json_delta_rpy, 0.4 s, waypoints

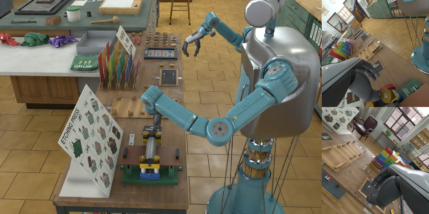R 346 -421 210, 0 0 -100, 100 0 0, 27, tips 14 26 124, 21 68 125, 4 68 125. L 517 182 118, 1 11 -99, -3 99 11, 33, tips 6 -22 124, 24 -70 125, 7 -70 125. Base. Camera 460 1332 949, 3 -85 -53, -100 -3 0

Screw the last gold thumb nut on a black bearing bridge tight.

{"right": {"position": {"x": -1.3, "y": 0.1, "z": 0.5}, "rotation": {"roll": 0.0, "pitch": -0.1, "yaw": 0.0}, "grip": 0.29, "thumb": {"thumb_x": 0.1, "thumb_y": -0.1, "thumb_z": 0.0}, "index": {"index_x": -0.1, "index_y": -0.4, "index_z": 0.0}, "middle": {"middle_x": 0.0, "middle_y": 0.1, "middle_z": 0.1}}, "left": {"position": {"x": -26.9, "y": 24.2, "z": 1.5}, "rotation": {"roll": -1.6, "pitch": 0.4, "yaw": 0.3}, "grip": 0.30, "thumb": {"thumb_x": 14.0, "thumb_y": -4.6, "thumb_z": 0.7}, "index": {"index_x": -0.1, "index_y": 0.8, "index_z": 0.0}, "middle": {"middle_x": 0.0, "middle_y": 0.0, "middle_z": -0.1}}, "base": {"forward": -0.1, "left": -0.1, "turn_left": 0.0}}
